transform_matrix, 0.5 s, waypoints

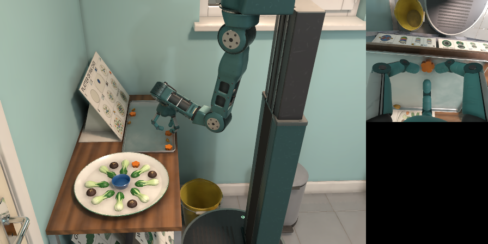R 316 -215 28, 0 0 -100, 41 91 0, 36, tips 0 -26 136, 23 13 137, -23 13 137. Base. Camera 300 1148 935, -3 -84 -54, -100 3 1
matrix: -0.911 0.413 0.001 0.316 0.413 0.911 0.001 -0.215 -0.001 0.001 -1.000 0.028; gripper: 0.036; thumb: 0.000 -0.026 0.136; index: 0.023 0.013 0.137; middle: -0.023 0.013 0.137
base: 0.000 0.000 0.000

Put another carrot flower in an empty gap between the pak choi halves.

matrix: -0.911 0.413 0.003 0.320 0.413 0.911 -0.002 -0.215 -0.004 0.000 -1.000 0.005; thumb: 0.000 -0.027 0.136; index: 0.022 0.013 0.136; middle: -0.022 0.013 0.136
